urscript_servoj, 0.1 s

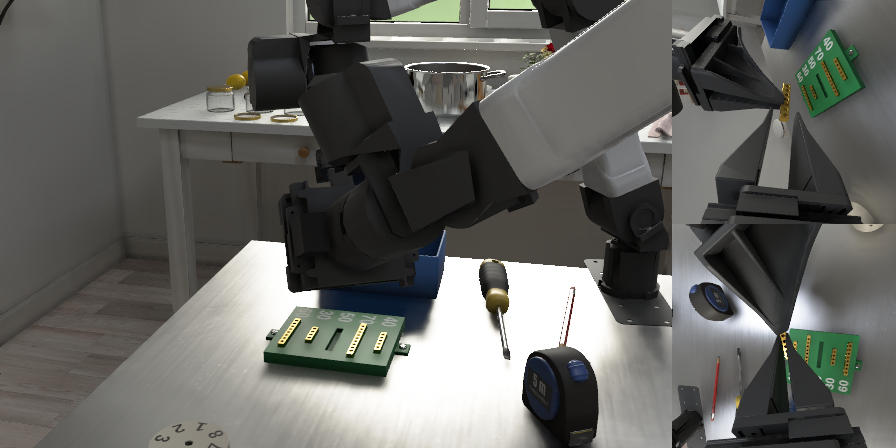R joints 20 19 86 76 62 104, 363 -65 141, -18 44 -88, 98 13 -14, 5. L joints 34 4 125 -6 63 72, 358 -37 141, 38 -79 -48, -17 44 -88, 24. Camera 320 600 375, 10 -94 -32, -99 -11 0
servoj([0.3441, 0.3389, 1.5094, 1.3225, 1.0740, 1.8142]) # right
rq_move(237) # right
servoj([0.5918, 0.0687, 2.1764, -0.1134, 1.1053, 1.2623]) # left
rq_move(174) # left

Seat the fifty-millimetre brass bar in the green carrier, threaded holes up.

servoj([0.3442, 0.3389, 1.5093, 1.3236, 1.0782, 1.8114]) # right
rq_move(255) # right
servoj([0.5899, 0.0673, 2.1764, -0.1112, 1.1037, 1.2620]) # left
